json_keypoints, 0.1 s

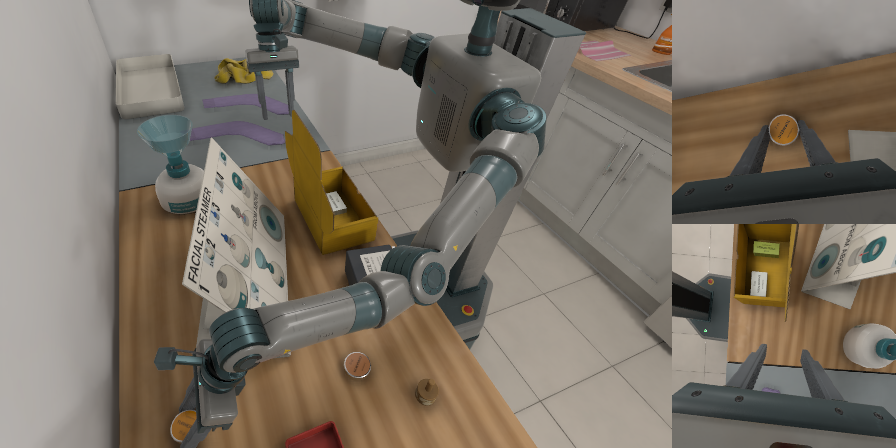R 549 -147 219, 0 17 -98, 100 0 0, 63. L 870 533 17, 47 0 -88, 0 -100 0, 53. Base. Camera 724 832 742, -25 -68 -69, -95 32 3
{"right": {"points": [549.3, -168.0, 337.0, 507.9, -147.1, 218.8, 591.0, -147.2, 218.9]}, "left": {"points": [814.3, 533.1, 123.1, 870.2, 496.8, 16.9, 870.3, 569.5, 17.0]}, "base": [0.0, 0.0, 0.000]}

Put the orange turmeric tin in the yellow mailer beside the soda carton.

{"right": {"points": [549.4, -167.9, 337.0, 507.6, -147.0, 218.8, 591.3, -147.1, 218.8]}, "left": {"points": [808.8, 533.1, 133.5, 864.6, 501.3, 27.3, 864.7, 565.2, 27.4]}, "base": [0.1, 0.1, 0.000]}
